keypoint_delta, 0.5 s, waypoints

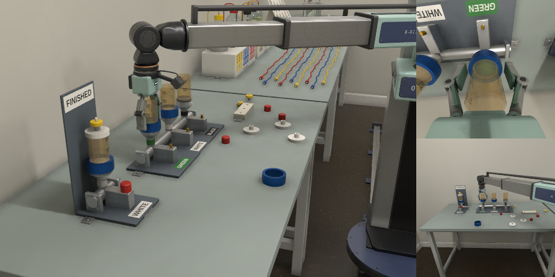R -160 442 1196, 0 100 0, -37 0 -93, 70. Base. Camera 560, 0 38 93, 100 0 0

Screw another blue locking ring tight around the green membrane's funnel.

R500500500461500490540500509 B500500500
